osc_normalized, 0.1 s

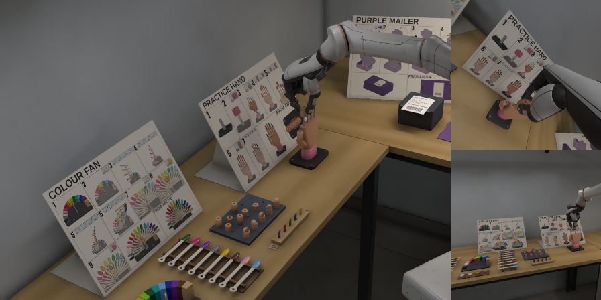R 707 131 201, 10 -15 -98, 90 44 2, 3, tips 21 48 176, 23 82 178, 9 63 90, -14 60 80, -31 59 73. Base. Camera -857 1221 1200, 76 -40 -51, -49 -87 -6

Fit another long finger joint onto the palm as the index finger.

[0.000, 0.000, -0.049, 0.000, 0.000, 0.000, 1.00, 0.010, -0.001, 0.003, 0.000, 0.000, 0.000, 0.000, 0.007, -0.005, 0.000, 0.000, 0.000, 0.000, 0.000, 0.000, 0.000, 0.000, 0.000]
